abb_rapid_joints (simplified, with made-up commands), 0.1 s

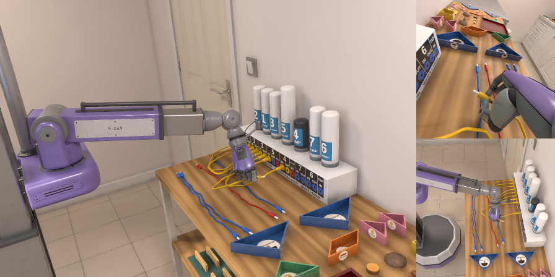R joints 17 82 118 -28 -75 112, 648 -265 67, 33 7 -94, -44 -87 -22, 0, tips 18 39 104, 19 60 102, 7 32 70, -8 29 64, -17 31 57. Torso joints 707. Base. Camera -7 -1365 767, 38 85 -38, 89 -44 -11
MoveAbsJ [17.2,82.3,118.0,-27.5,-75.0,111.7], v10, fine, tool0;
g_MoveTo 0.0;
Set_thumb [18.2,39.5,104.3];
Set_index [18.9,59.7,102.4];
Set_middle [6.7,32.2,70.4];
Set_ring [-8.2,29.0,64.4];
Set_little [-17.1,31.2,56.6];
Set_torso [706.8];
Set_base [0.0,0.0,0.0];

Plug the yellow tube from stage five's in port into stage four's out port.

MoveAbsJ [16.6,82.3,129.4,-23.2,-68.6,98.4], v500, fine, tool0;
Set_thumb [22.0,64.4,80.4];
Set_index [23.5,39.4,86.9];
Set_middle [6.6,32.2,70.9];
Set_ring [-8.7,29.4,63.0];
Set_little [-16.4,30.8,57.9];
Set_base [0.2,0.0,0.0];
